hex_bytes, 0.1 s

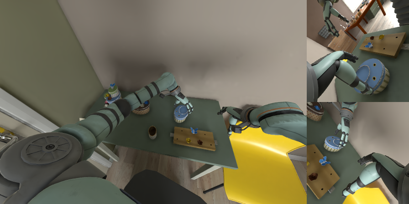R 292 407 239, 0 100 1, 2 -1 100, 81, tips 13 -11 103, 18 88 105, 3 89 106. L 152 500 391, 9 99 -6, -83 11 54, 81, tips 13 10 103, 20 -89 104, 5 -89 105. Base. Head 27 42. Camera 581, -4 74 68, 100 5 0

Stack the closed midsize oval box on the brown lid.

8008008008008008000008008008008008008008008008007F980784D800800800000800800800800800800800800800800800800800800
